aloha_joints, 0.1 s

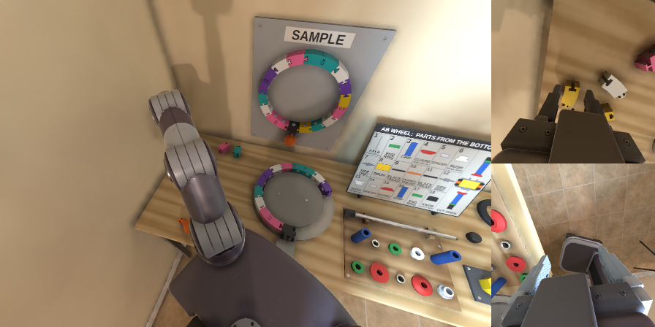R joints 55 12 22 135 1 11 8, 197 -382 836, 0 0 -100, -90 -43 0, 94. L joints 66 47 23 66 0 44 -35, 264 637 788, 1 0 -100, 51 -86 0, 47. Torso joints 629. Base. Head 40 54. Camera -3 48 1495, 45 38 -81, 64 -77 0
[1.145, 0.818, 0.404, 1.149, 0.007, 0.765, -0.619, 0.50, 0.960, 0.218, 0.383, 2.355, 0.022, 0.184, 0.148, 1.00, 0.629, 0.000, 0.000, 0.000, 0.698, 0.943]

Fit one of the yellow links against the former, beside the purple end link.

[1.144, 0.829, 0.408, 1.145, 0.008, 0.753, -0.619, 0.50, 0.959, 0.217, 0.383, 2.355, 0.022, 0.184, 0.149, 1.00, 0.629, 0.000, 0.000, 0.000, 0.695, 0.942]
